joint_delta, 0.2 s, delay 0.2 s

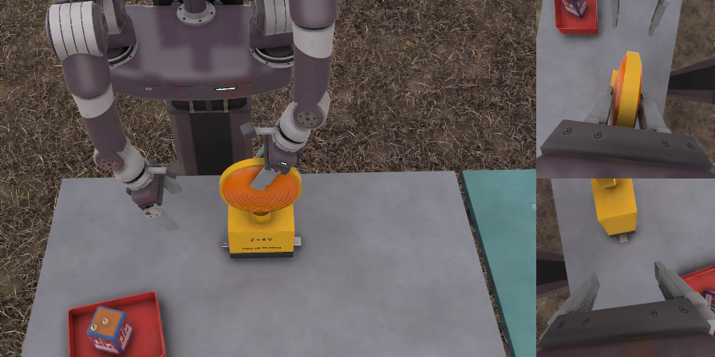R joints -8 24 62 94 99 25 -1, 320 -57 172, 1 43 -90, 100 1 1, 94. L joints 11 16 34 122 65 29 16, 318 140 288, 1 -44 -90, -100 0 0, 44. Torso joints 950. Base. Camera 1067 138 1266, -60 2 -80, 2 100 0

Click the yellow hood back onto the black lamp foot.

R499504494500496499506501 L501517523476523494473490
